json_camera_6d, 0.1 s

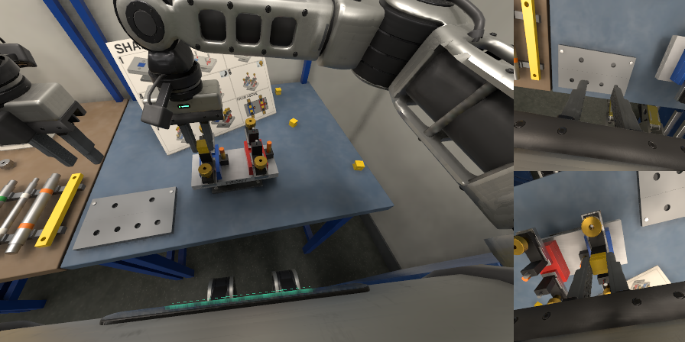R -114 -55 367, 0 59 81, -99 14 -10, 22. L -313 -24 312, 0 58 81, 99 -10 7, 36. Base. Head -6 54. Camera 427, 0 -58 -81
{"right": {"position": [-0.114, -0.055, 0.367], "rotation": [0.166, 0.797, -0.581, -0.986, 0.137, -0.095], "gripper": 0.022}, "left": {"position": [-0.313, -0.024, 0.312], "rotation": [-0.117, -0.808, 0.577, 0.993, -0.096, 0.067], "gripper": 0.036}, "base": [0.000, 0.000, 0.000], "head": [-0.100, 0.949]}

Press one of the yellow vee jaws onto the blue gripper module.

{"right": {"position": [-0.115, -0.049, 0.375], "rotation": [0.167, 0.795, -0.583, -0.986, 0.139, -0.093], "gripper": 0.000}, "left": {"position": [-0.313, -0.024, 0.313], "rotation": [-0.117, -0.808, 0.578, 0.993, -0.096, 0.067], "gripper": 0.036}, "base": [0.000, 0.000, 0.000], "head": [-0.100, 0.946]}
